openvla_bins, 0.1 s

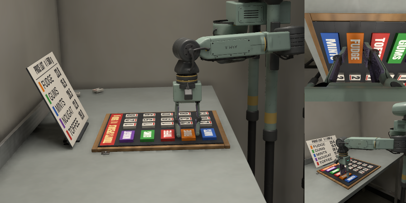R 109 86 1551, 3 97 23, -100 3 3, 43. Base. Camera 485, -4 -97 -23

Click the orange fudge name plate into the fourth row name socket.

128 128 128 128 128 128 119 128 128 128
